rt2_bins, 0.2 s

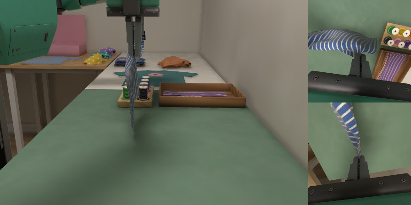R 512 -203 242, 0 -1 -100, 100 10 0, 3. L 487 -21 276, 0 0 -100, -14 99 0, 3. Base. Camera 664 -848 321, -15 94 -29, 99 16 1

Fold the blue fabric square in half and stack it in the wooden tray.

0 128 128 126 128 128 128 247 129 128 127 128 128 128 250 128 128 128
